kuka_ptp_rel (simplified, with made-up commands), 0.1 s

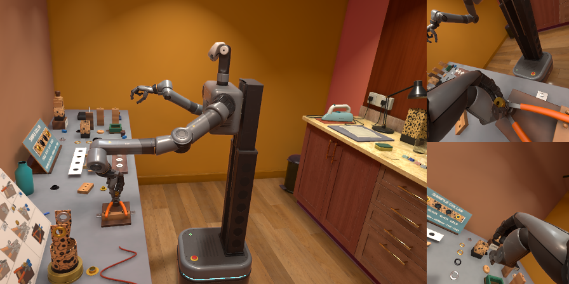R joints -13 44 13 137 16 -56 36, 528 -397 309, 57 -9 -82, 80 -15 58, 26, tips 16 25 124, 25 68 124, 6 68 124, -13 40 66. L joints 48 47 -28 47 90 -105 -114, 571 397 75, 0 0 -100, 43 90 0, 22, tips 17 -28 124, 25 -65 124, 6 -66 124, -14 -43 56. Torso joints 687. Base. Camera 421 1690 809, -19 -92 -34, -98 17 9

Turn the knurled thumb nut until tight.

R: PTP_REL {A1 0.04, A2 0.06, A3 0.08, A4 -0.15, A5 0.19, A6 0.07, A7 -0.05}
R: GRIP(25.7)
L: PTP_REL {A1 -5.51, A2 2.92, A3 2.34, A4 7.78, A5 1.86, A6 6.97, A7 11.70}
L: GRIP(25.3)
L: SET_thumb({thumb_x 0.0, thumb_y 1.7, thumb_z -0.1})
L: SET_index({index_x 0.0, index_y -1.1, index_z -0.4})
L: SET_middle({middle_x 0.0, middle_y -1.2, middle_z -0.4})
